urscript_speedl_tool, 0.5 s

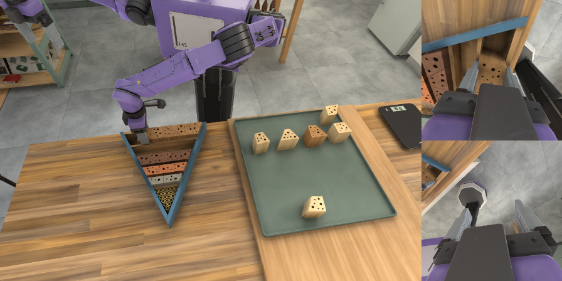R -522 435 674, 0 100 0, -96 0 30, 94. L -247 709 510, 0 100 0, -15 0 99, 52. Base. Camera 787, 0 83 56, 100 0 0

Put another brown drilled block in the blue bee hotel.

speedl(in_tool([0.000, 0.000, 0.000, 0.00, 0.00, 0.00]), a=5) # right
rq_move(0) # right
speedl(in_tool([0.000, 0.000, -0.001, 0.00, 0.00, 0.00]), a=5) # left
rq_move(73) # left
set_base([0.000, 0.000, 0.000])
